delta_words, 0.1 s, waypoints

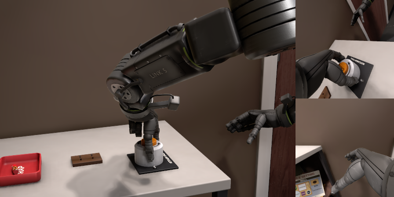R 252 378 1019, -77 60 -23, -37 -12 92, 81, tips 13 -10 103, 18 89 104, 3 90 105, -11 90 102, -24 88 86. L -4 316 763, 0 100 0, -18 0 -98, 55, tips 23 -6 104, 21 -73 105, 5 -74 106, -9 -36 47, -18 -35 43. Base. Camera 1207, 0 26 97, 100 2 0

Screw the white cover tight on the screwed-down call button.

R left 1 L left 3 ccw 1 tipleft 1 open 2t497501500i499498500m500498500r500500500l501501500 B500500500
